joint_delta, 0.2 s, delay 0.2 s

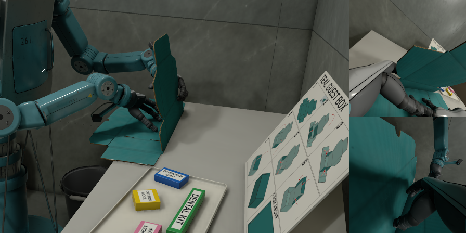R joints 31 14 -48 102 22 -43 -56, 523 29 17, 77 7 -64, -4 100 6, 73, tips 15 3 124, 22 91 126, 4 91 125. L joints 21 26 -10 96 83 -52 34, 529 133 88, -5 -97 -24, -98 0 20, 84, tips 15 4 125, 21 -97 125, 5 -94 126. Torso joints 269. Camera 746 -1101 456, -14 93 -34, 98 17 7

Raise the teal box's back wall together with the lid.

R499497492476503499497497t516504500i507501500m500500500 L617501456403479415664501t500500500i500500500m499499500 T499
